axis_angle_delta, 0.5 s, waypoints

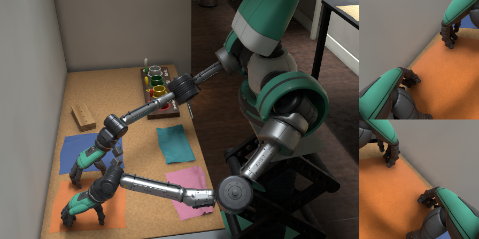R 658 62 815, 1 0 -100, 98 20 0, 74, tips 15 2 125, 21 89 126, 4 94 125, -12 89 122, -28 91 109. L 669 233 814, 1 -1 -100, -96 29 -1, 77, tips 15 0 124, 21 -90 125, 4 -93 125, -13 -92 122, -27 -86 110. Base. Camera 497 1132 1763, -11 -82 -56, -99 14 -1

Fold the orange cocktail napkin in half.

right position: 0.1 -0.1 -0.5; rotation: -0.61 -0.57 -0.56 0.1; gripper: 4.0; thumb: 0.2 2.4 -0.2; index: 0.0 -1.3 -0.1; middle: 0.0 -1.1 -0.1; ring: 0.0 -0.7 0.0; little: 0.0 -0.7 0.0
left position: 0.0 0.1 -0.6; rotation: 0.96 0.23 -0.14 0.6; gripper: 5.5; thumb: 0.0 -0.9 0.0; index: 0.0 1.0 0.0; middle: 0.1 0.1 0.0; ring: 0.0 0.8 0.0; little: -0.1 -0.1 -0.1
base: -0.1 0.0 0.0
